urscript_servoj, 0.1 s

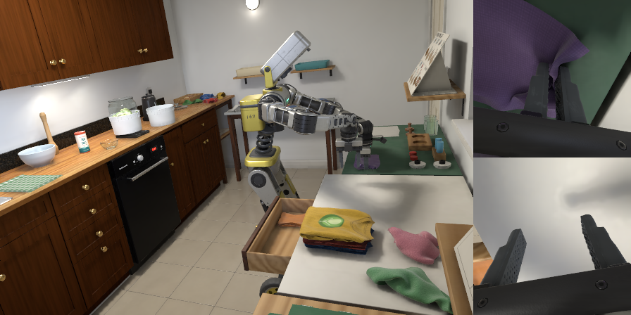R joints 86 55 -100 114 82 -78 -25, 398 -225 897, 1 0 -100, 99 -10 1, 60. L joints 66 -4 -84 57 63 -87 55, 479 -40 813, 1 8 -100, -11 -99 -8, 9. Torso joints 427. Base. Camera 364 -1817 1501, -28 91 -31, 96 25 -14
servoj([1.5080, 0.9676, -1.7529, 1.9812, 1.4377, -1.3674, -0.4396]) # right
rq_move(116) # right
servoj([1.1558, -0.0633, -1.4678, 0.9945, 1.1036, -1.5120, 0.9592]) # left
rq_move(233) # left
set_torso([0.427])
set_base([0.000, 0.000, 0.0000])

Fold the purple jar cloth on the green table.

servoj([1.5083, 0.9659, -1.7527, 1.9795, 1.4386, -1.3683, -0.4397]) # right
servoj([1.1526, -0.0552, -1.4673, 0.9930, 1.1057, -1.5132, 0.9557]) # left
rq_move(244) # left
set_base([0.000, 0.000, -0.0003])
